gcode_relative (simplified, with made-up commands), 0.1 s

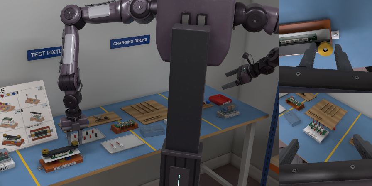R 347 -154 280, 21 83 -52, 97 -10 22, 110. L -105 477 84, 1 0 -100, 55 -83 0, 37. Base. Camera -1461 -111 922, 90 20 -38, 23 -97 2

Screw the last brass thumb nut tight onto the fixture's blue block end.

T2 G91 G1 X0.3 Y0.4 Z-0.5 A0.0 B-0.1 C11.8 S36.8
